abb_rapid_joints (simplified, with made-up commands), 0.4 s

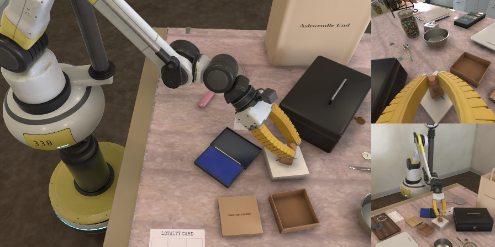R joints -64 38 136 -18 38 -158, 409 677 83, 51 63 -59, 78 -63 0, 20. Torso joints 115. Camera 789 372 739, -60 7 -79, 14 99 -2
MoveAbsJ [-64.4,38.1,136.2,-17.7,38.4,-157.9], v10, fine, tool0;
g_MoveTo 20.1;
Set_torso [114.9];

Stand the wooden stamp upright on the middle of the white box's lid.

MoveAbsJ [-64.4,38.2,136.3,-17.6,38.4,-157.9], v10, fine, tool0;
g_MoveTo 60.5;
